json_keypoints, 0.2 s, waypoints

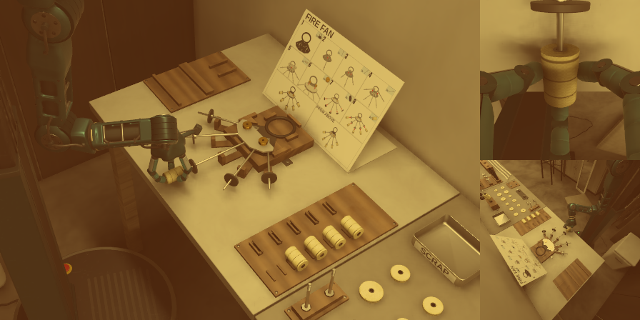R 290 -1 46, 1 0 -100, -20 -98 0, 35, tips 0 -26 152, 22 13 152, -23 13 152. Base. Camera 130 -1201 1324, 20 67 -71, 96 -27 1
{"arm": {"points": [288.7, -1.5, 166.4, 296.0, 25.7, 46.6, 284.7, -28.3, 46.3], "thumb": [0.0, -25.6, 152.2], "index": [22.4, 12.9, 152.1], "middle": [-22.7, 13.1, 151.6]}, "base": [0.0, 0.0, 0.000]}

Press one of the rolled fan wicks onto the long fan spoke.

{"arm": {"points": [293.3, 0.2, 166.4, 299.1, 20.1, 46.5, 290.9, -19.1, 46.3], "thumb": [0.0, -16.1, 148.9], "index": [12.4, 4.9, 147.1], "middle": [-13.2, 7.8, 148.2]}, "base": [0.1, 0.0, -0.001]}
